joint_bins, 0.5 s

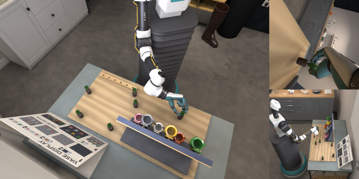R joints 15 3 88 62 -62 -137, 579 -96 91, 88 21 -43, -24 97 0, 21, tips 15 26 125, 24 60 125, 6 64 126, -10 40 60, -21 40 55. Torso joints 443. Base. Camera 843 -423 914, -49 11 -86, 23 97 -1

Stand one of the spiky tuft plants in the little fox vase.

135 121 142 96 144 156 16 127 129 128 128 128 128 128 128 128 128 129 126 127 129 125 128 128 128 128
